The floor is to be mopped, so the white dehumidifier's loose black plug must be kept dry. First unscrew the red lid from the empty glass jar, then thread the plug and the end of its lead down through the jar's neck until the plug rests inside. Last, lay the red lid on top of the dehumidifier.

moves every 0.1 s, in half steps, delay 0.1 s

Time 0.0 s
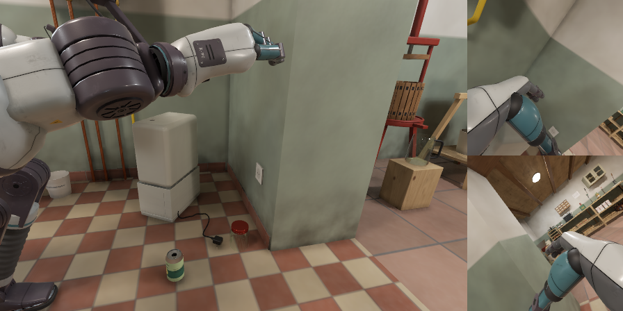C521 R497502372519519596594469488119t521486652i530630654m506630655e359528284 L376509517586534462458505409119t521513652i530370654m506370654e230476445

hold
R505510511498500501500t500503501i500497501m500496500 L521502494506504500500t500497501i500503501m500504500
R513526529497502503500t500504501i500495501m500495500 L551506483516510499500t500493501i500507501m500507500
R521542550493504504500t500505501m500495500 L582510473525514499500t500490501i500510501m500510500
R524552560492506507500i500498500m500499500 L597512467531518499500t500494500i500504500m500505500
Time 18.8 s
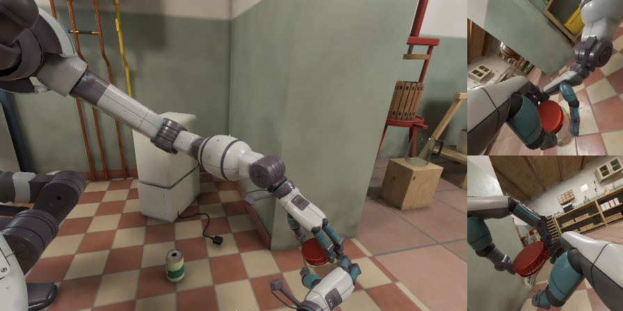C521 R565635380521538590590455499081t521505653i530605655m506607654e450572279 L558618382542591497444528578068t522487653i530396655m504402654e438572480

L494502495466426500500t505471496
L494502495465422500500i498521497
L494504495465418500500t501472496i500520498m502507499e408592333
R502496506501500502500 L495504497465416500500e436556358
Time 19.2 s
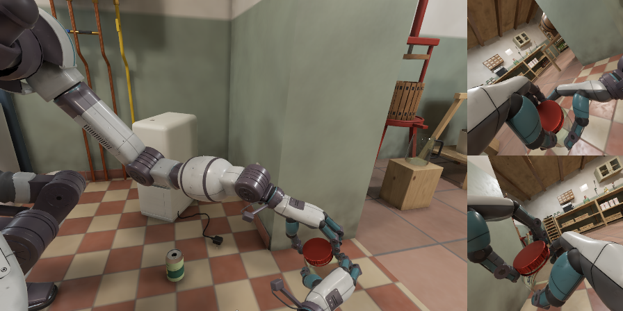C521 R566635380520538590590456498081t522505653i530606655m505607654e451572278 L558618382542591496414541531068t522487653i530396655m504402654e420595459

L495504497465416500500e474520399
L497504497465414502500t505472497e509494433
R501496504 L496502493463412503500e536478447
L498502492459406504500e561460452
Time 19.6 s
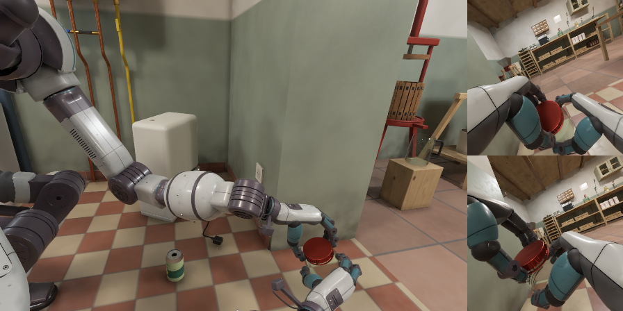C521 R566635380520538590590457499080t524505653i529606654m505607654e451572279 L558618382543590496414539466068t519486653i532396655m505401654e414601438

L498502494456402505500t506472497i497520498e577444452
R499494504 L498500494454398506500t507471496e593426447
Rt503549492m502485498 L500498494454398508500e600412443
L501498496454398508500t506470495i498522497m501509498e596404444
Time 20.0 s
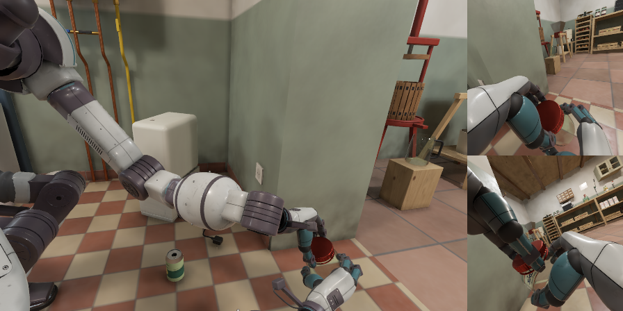C521 R566635380520539590590457499080t523506653i529606654m505607654e451572279 L557619382545589496460517410068t521487653i531396655m505401654e427591429

L501498498452400508500e589400448
L500494500464424507500m501508499e567420467
L498486499483462507500e537452491
L492480500495490506500t504472496i498519498m501506499e521478513
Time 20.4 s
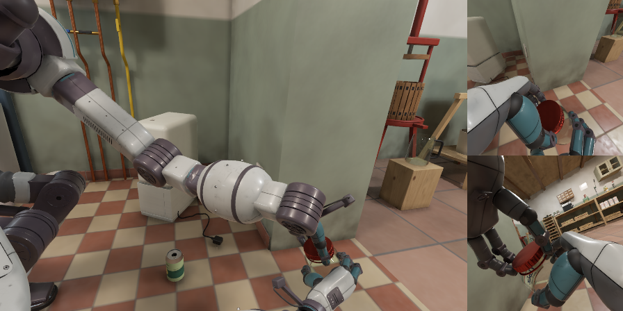C521 R566634381520538590590457498081t523506653i530607654m505608654e451572279 L557618382545589498518488402067t523487653i531396655m504402654e444574420

Rt502549492 L488472502t503473497e515486529
L490474501t502477497i499517498m502505499e512490526
Lt501476497
Li499518498
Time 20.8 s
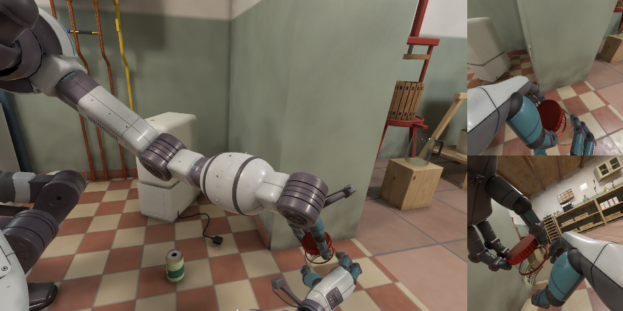C521 R566634380520538590590457498081t523506653i530606654m506608654e451572278 L555614382544590498520488403068t524487653i531396654m505402654e447571424

Lt500475497i498519499m501506499
R500500500500498500500 Lt500474497
R505514503 L494488502e503496511
R512536507 L486472502i499520498e508492527
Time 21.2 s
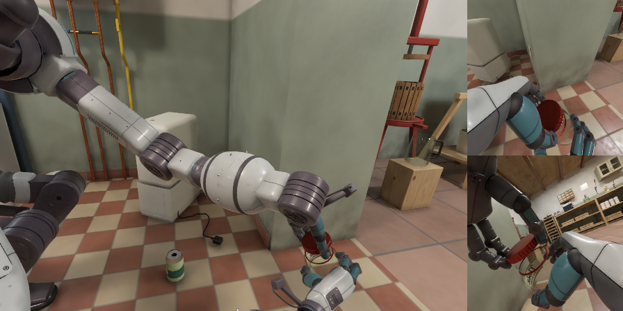C521 R566635380519538590590456499081t523506653i530606654m506608654e451572279 L555613382543590497520488403068t524486653i530395655m504402654e447571424

R504550526499500502500 L488468502510522499500t501473497i499521498m501507499e521480563
R488548550499498504500 L496482499525554499500t501472496e532464599
R472540565498498507500t502549492 L499496502535574498500e525468610
R468528562498498507500 L499502502533570498500
